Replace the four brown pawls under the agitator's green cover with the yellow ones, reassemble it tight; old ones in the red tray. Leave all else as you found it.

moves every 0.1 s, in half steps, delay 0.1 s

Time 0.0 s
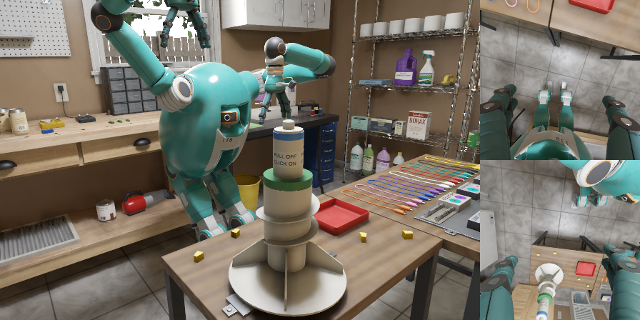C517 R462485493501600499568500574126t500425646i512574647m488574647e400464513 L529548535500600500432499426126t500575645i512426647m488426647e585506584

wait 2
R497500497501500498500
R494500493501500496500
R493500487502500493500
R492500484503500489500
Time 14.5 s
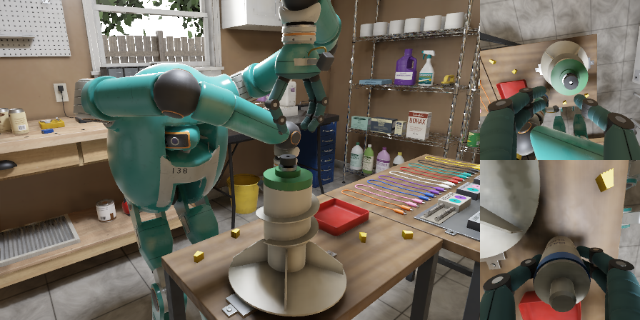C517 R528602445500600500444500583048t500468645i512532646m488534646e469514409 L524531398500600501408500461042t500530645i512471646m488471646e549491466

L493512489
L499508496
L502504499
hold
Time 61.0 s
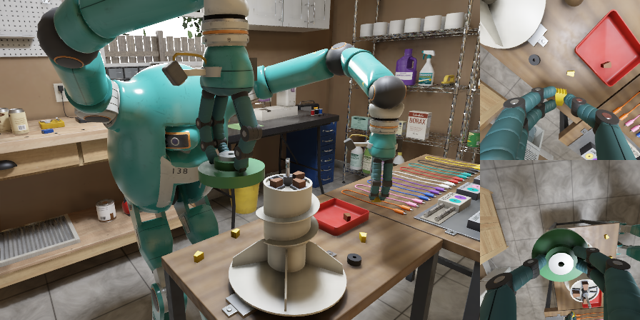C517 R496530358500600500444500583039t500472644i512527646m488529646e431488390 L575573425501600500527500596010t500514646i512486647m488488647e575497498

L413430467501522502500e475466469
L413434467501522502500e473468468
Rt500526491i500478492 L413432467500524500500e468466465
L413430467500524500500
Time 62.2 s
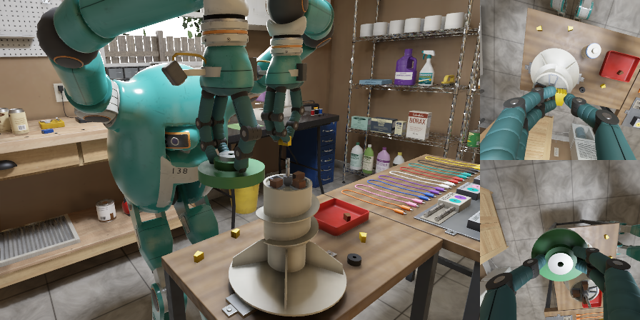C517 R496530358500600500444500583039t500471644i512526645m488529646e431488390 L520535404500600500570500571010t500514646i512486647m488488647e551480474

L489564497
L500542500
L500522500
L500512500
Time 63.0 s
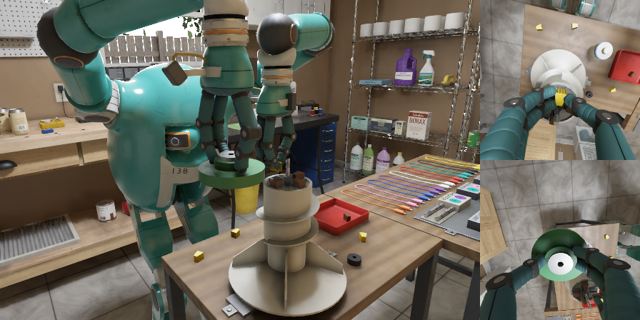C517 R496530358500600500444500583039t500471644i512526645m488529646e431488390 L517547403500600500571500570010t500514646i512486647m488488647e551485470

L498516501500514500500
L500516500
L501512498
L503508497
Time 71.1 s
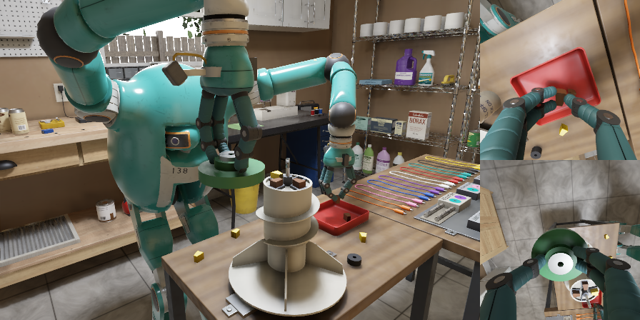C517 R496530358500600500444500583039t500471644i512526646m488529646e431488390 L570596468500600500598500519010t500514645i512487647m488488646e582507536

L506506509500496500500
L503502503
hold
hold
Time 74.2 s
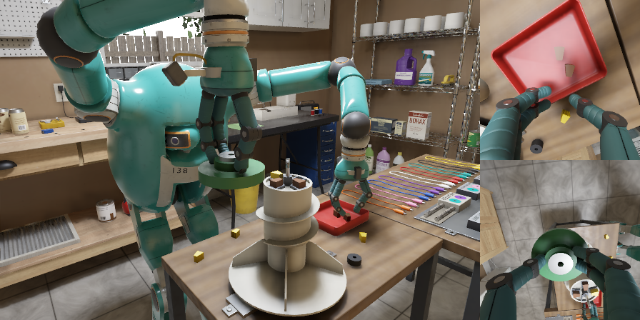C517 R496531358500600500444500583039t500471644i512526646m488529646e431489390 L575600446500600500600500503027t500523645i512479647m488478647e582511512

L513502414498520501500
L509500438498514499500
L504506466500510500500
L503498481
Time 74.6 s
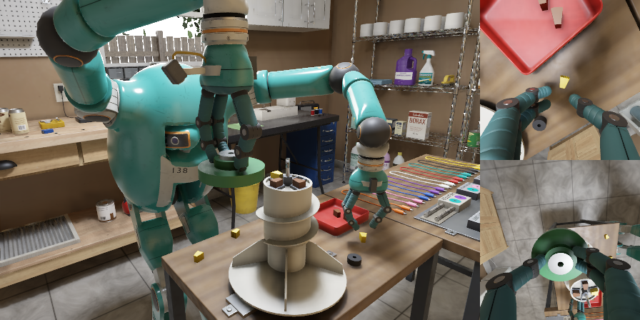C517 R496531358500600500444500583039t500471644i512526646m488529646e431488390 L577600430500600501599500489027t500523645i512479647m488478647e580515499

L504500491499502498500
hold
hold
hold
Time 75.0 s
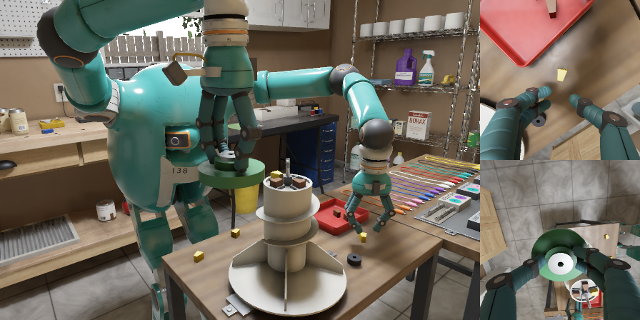C517 R496530358500600500444500583039t500471644i512526646m488529646e431488390 L577600428500600500599500487027t500523645i512479647m488478647e579515498

hold
L503508520500502500500m500501500
L504516540
L504524538
L504528524
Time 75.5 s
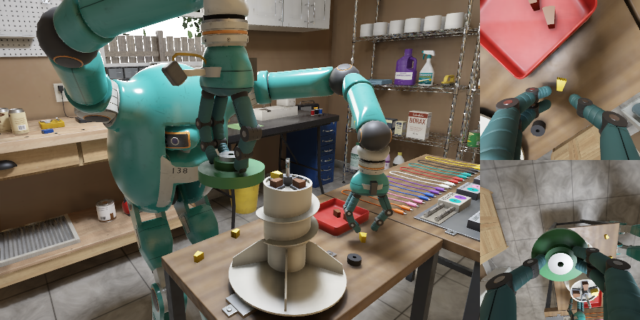C517 R496530358500600500444500583039t500471644i512526646m488529646e431488390 L578603433500600500599500486027t500523645i512479647m488479647e580515502

L503532512500502500500
L501530504t500496500i500505500m500505500
L500516500t500495500m500506500
L501506502i500506500
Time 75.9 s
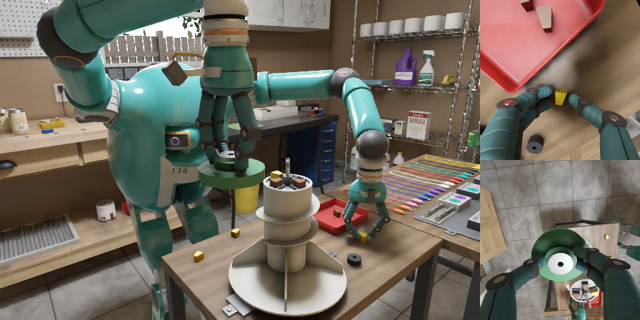C517 R496531358500600500444500583039t500471644i512526646m488529646e431488390 L578609436500600500599500485023t500521645i512481647m488481647e581518504

Lt500495500i500506500m500506500
L500500500t500495500i500506500m500506500
Lt500495500i500506500m500506500
Lt500499499i500502499m500502499
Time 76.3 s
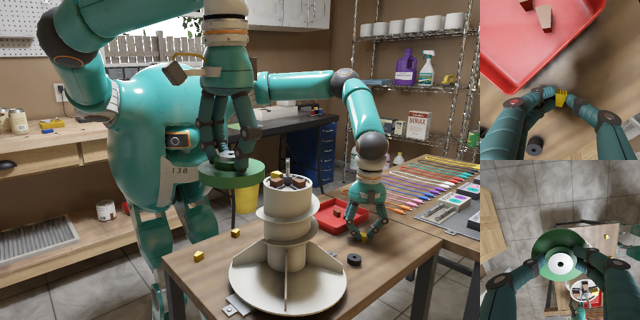C517 R496530358500600500444500583039t500471644i512526646m488529646e431488390 L579609436500600500599500485012t500516646i512486647m488487648e581518504

Lt500496498i500504498m500503498
Lt500492497i500506497m500505497
Lt500491497
L500498500m500505498
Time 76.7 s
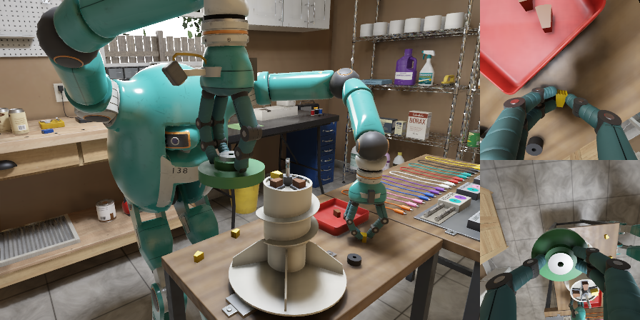C517 R496530358500600500444500583039t500471644i512526646m488529646e431488390 L579609436500600500599500485011t500516645i512487647m488488646e581518503

L500488500
L498476501i500507497
L495454497500502500500
L487432491500506500500
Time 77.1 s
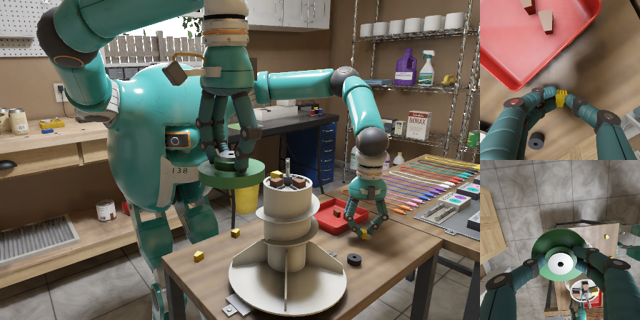C517 R496530358500600500444500583039t500471644i512526646m488529646e431488390 L578604435500600500599500485011t500515645i512487647m488488646e581516505

L467414476501514502500e492456494
L447408464501522502500
L437408456500526500500
L435410457500526500500
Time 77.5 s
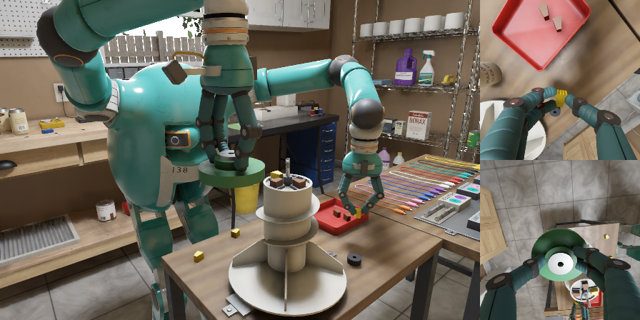C517 R496530358500600500444500583039t500471644i512526646m488529646e431488390 L568584428500600500596500471011t500515645i512487647m488488646e579507501

L435406457500526500500
L436408455500526500500
L434408453500528500500
L432410454501528502500
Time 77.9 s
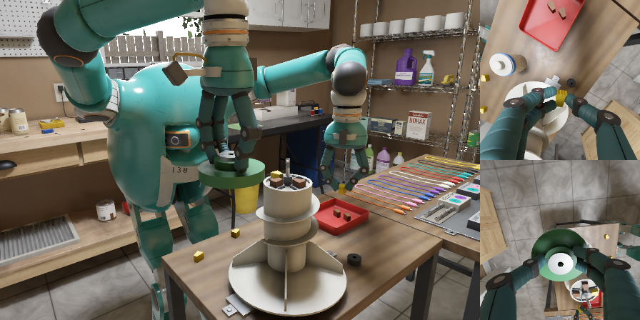C517 R496530358500600500444500583039t500471644i512526646m488529646e431488390 L555566420500600500589500454011t500515645i512487647m488488646e575501494

L432416452501526502500e457464445
L429424450500526500500e449464441
L422444448500526500500e445472438
L424466447500524500500e446484442
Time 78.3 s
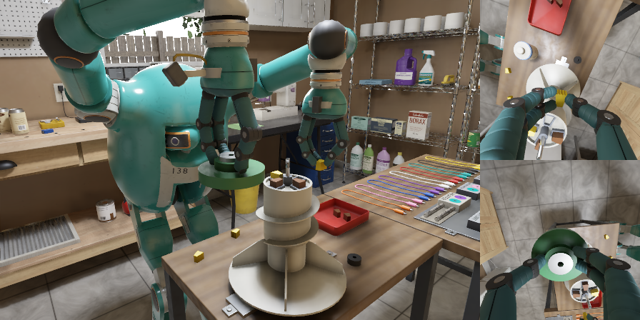C517 R496530358500600500444500583039t500471644i512526646m488529646e431488390 L537547408500600500576500435011t500515645i512487647m488488646e562492479

L444490461500518500500e459498453
L467504476500510500500
L485510489
L495510497
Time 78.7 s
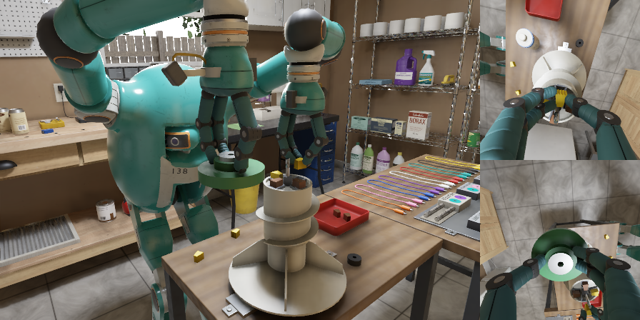C517 R496530358500600500444500583039t500471644i512526646m488529646e431488390 L528547402500600501570500428011t500515645i512487647m488488646e556492471

hold
hold
hold
L503508503498508501500
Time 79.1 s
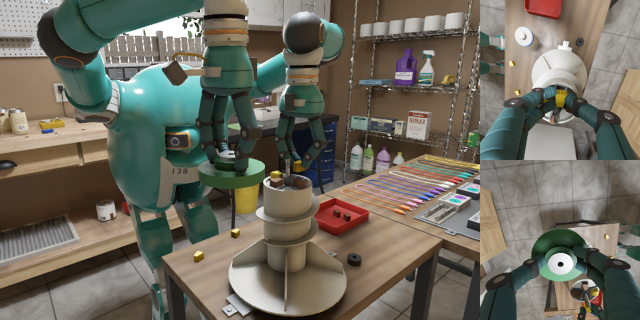C517 R496530358500600500444500583039t500471644i512526646m488529646e431488390 L528547402500600500570500428011t500515645i512487647m488488646e556492471

L503518505498514501500
L501518504500510500500
L500512500
L497508497
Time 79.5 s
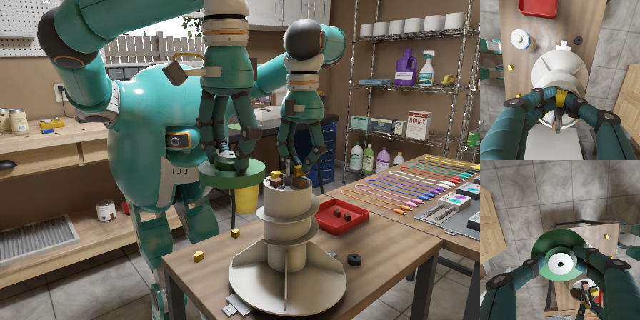C517 R496530358500600500444500583039t500471644i512526646m488529646e431488390 L529551402500600500565500424011t500515645i512487647m488488646e558494472

L497506497
L498506499
L498506499
L500506500
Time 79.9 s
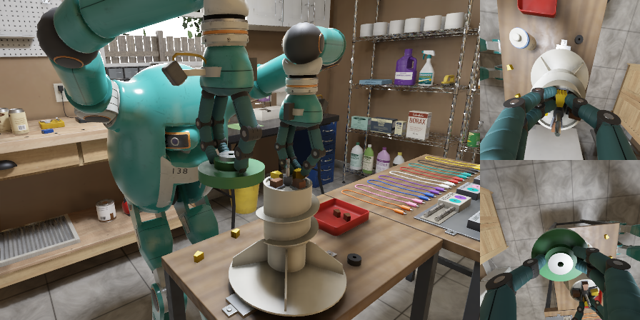C517 R496530358500600500444500583039t500471644i512526646m488529646e431488390 L528552402500600500565500424011t500515645i512487647m488488646e557495471

L500506500
hold
hold
hold
L501500502
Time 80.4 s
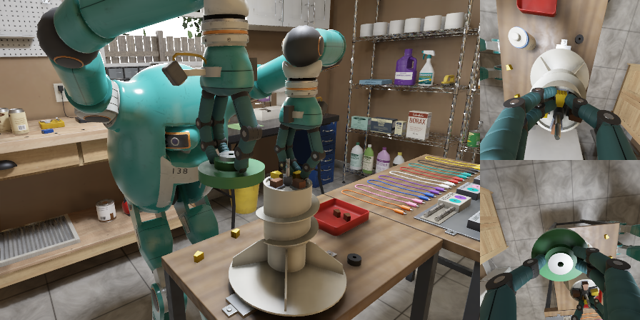C517 R496530358500600500444500583039t500471644i512526646m488529646e431488390 L528553402500600500565500424011t500515645i512487647m488488646e557495471

L501502502t500494497i500505498m500503499
L500502500t500498500i500502500m500501500
Lt500501500i500499500m500499500
Lt500502500i500498500m500498500
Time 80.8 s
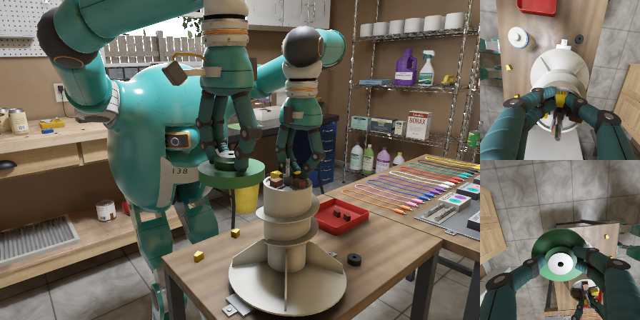C517 R496530358500600500444500583039t500471644i512526646m488529646e431488390 L528553402500600500565500424011t500516645i512487647m488488647e557495471

Lt500503500i500497500m500496500
Lt500504500i500496500m500495500
Lt500505500i500494500m500493500
Lt500503500
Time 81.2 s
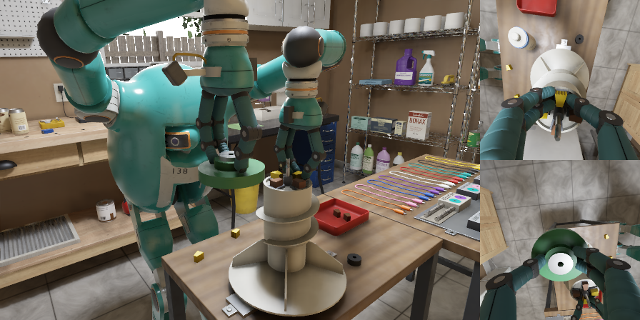C517 R496530358500600500444500583039t500471644i512526646m488529646e431488390 L528553402500600500565500424018t500519646i512484647m488485647e557495471

hold
hold
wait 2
L500498500
L500488500
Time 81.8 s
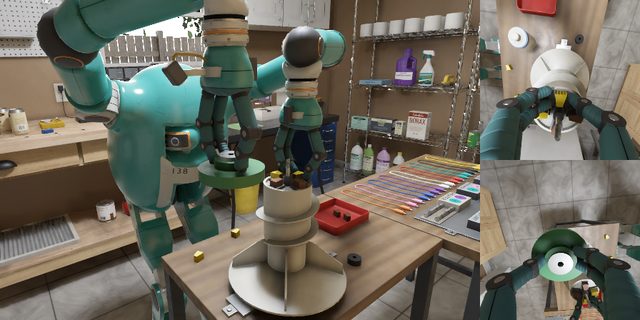C517 R496530358500600500444500583039t500471644i512526646m488529646e431488390 L528553402500600500565500424026t500522646i512479647m488479647e557495471

Rt500528490i500482495 L500476500500504500500
L498472494500524500500
L499476488500548500500
L497486482500572500500
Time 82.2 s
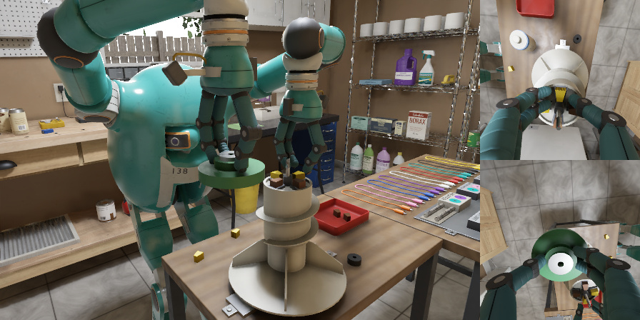C517 R496530358500600500444500583039t500472644i512527646m488529646e431488390 L528549401500600500559500419026t500522646i512479647m488479647e557494471

L496494478500590500500
L496500476500598500500
Rt500526491 L498500476500598500500
L498500476498598501500
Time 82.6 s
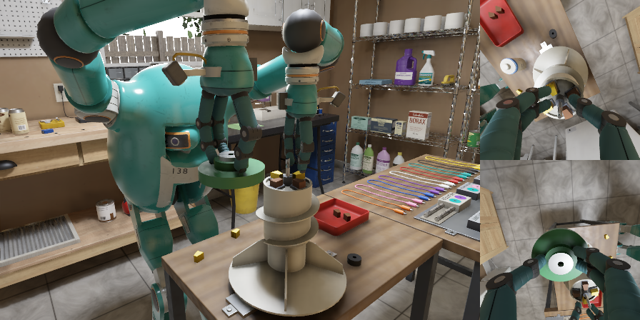C517 R496530358500600500444500583039t500472644i512527646m488529646e431488390 L527547396500600500490500400026t500522646i512479647m488479647e552497466

L496500478498592501500
L498500484500568500500
L499498488500546500500
L498498494500528500500
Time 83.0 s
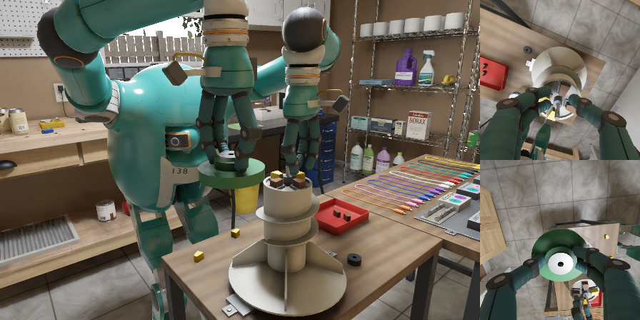C517 R496530358500600500444500583039t500471645i512527646m488529646e431488390 L527547392500600500439500421026t500522646i512479647m488479647e550499463

L498500499500516500500
L499500498
hold
hold
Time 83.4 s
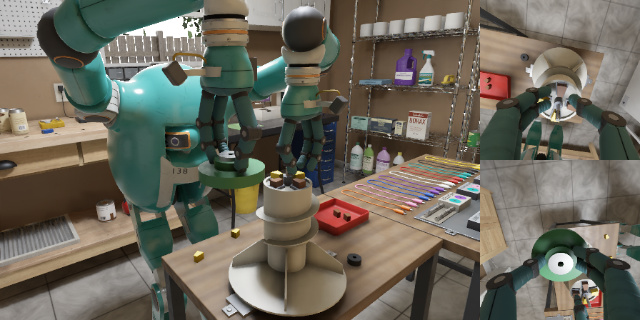C517 R496530358500600500444500583039t500471645i512527646m488529646e431488390 L527547391500600500428500430026t500522646i512479647m488479647e549499462

hold
L499512498
L501524496
L501530498
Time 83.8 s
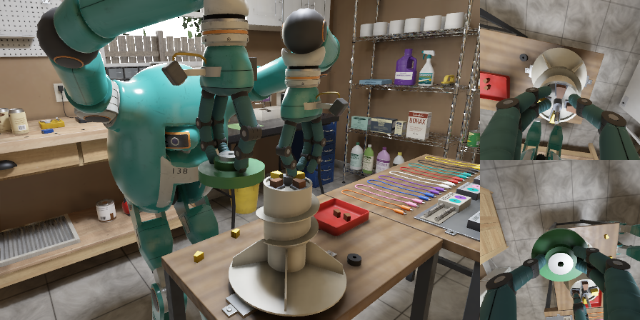C517 R496530358500600500444500583039t500471645i512527646m488529646e431488390 L527549391500600500429500430026t500522646i512479647m488479647e549501462

L500526500t500495500i500505500m500504500
L500514500i500506500m500505500
L500504500t500495500m500505500
Lt500495500i500506500m500505500
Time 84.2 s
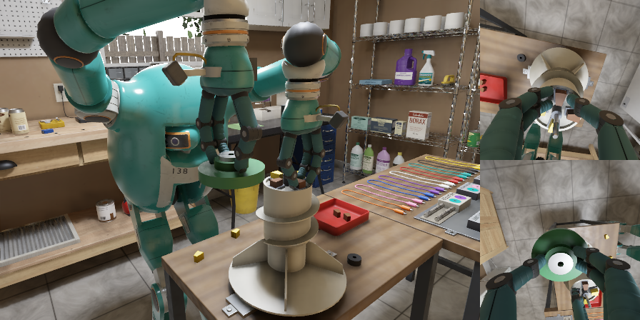C517 R496530358500600500444500583039t500471645i512527646m488529646e431488390 L527553391500600500429500430018t500518646i512483647m488483647e549502462

Lt500495500i500506500m500505500
Lt500495500i500506500m500505500
Lt500499499i500502499m500501499
Lt500495498i500505498m500503499
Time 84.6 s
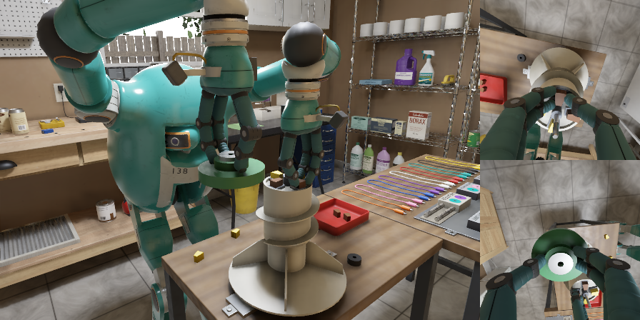C517 R496530358500600500444500583039t500471645i512527646m488529646e431488390 L527553391500600500429500430012t500515646i512486648m488486647e549502462

Lt500490495i500508496m500506497
Lt500487495i500510496m500508497
L500498500t500488495
L500490500
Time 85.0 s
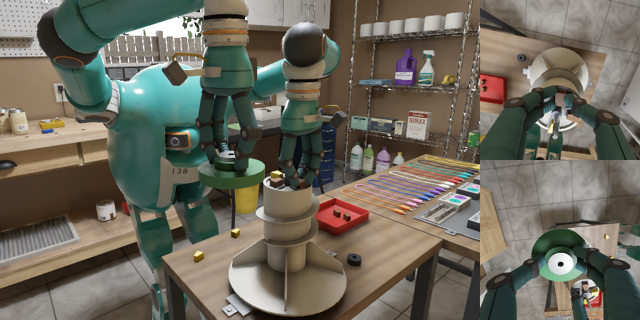C517 R496530358500600500444500583039t500471645i512527646m488529646e431488390 L527553391500600500429500430010t500514645i512487647m488487646e549502462

L500476500
L500456500
L501436502
L503414510500496500500e486454510
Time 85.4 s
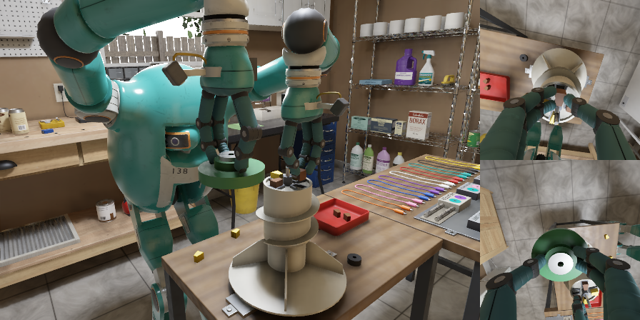C517 R496530358500600500444500583039t500471645i512527646m488529646e431488390 L527544391500600500429500430010t500514645i512487647m488487646e547498462

L510404522500492500500e492446517
L526434553500480500500
L542476582500466500500
L547522591500458500500
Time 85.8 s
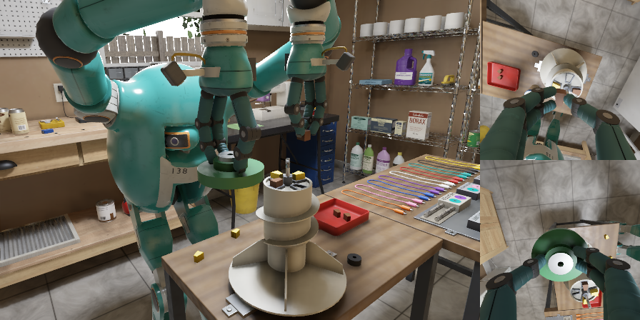C517 R496531358500600500444500583039t500471645i512527646m488529646e431488390 L532530402500600500440500420010t500514645i512487647m488487646e554490471

L543556586500456500500
L539578577502458499500
L535584571502458499500
L532586568500458500500
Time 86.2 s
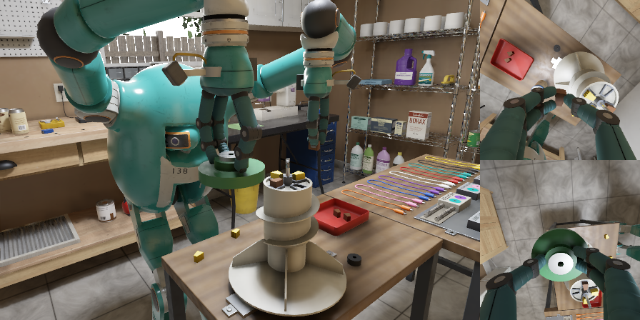C517 R496531358500600500444500583039t500471645i512527646m488529646e431488390 L541545419501600500469500405010t500514645i512487647m488487646e570495488

L534588568501458502500e540524568
L534590566502460501500
L531590564502460499500
L531592564500460500500
